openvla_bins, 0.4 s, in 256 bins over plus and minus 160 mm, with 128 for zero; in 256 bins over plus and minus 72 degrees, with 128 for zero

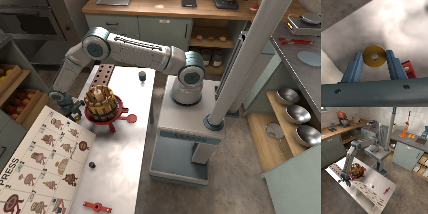R -498 61 957, -1 60 80, 47 -70 54, 40. Base. Camera 840, 1 -61 -80

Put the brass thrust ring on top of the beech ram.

138 82 70 128 128 128 69 128 128 128
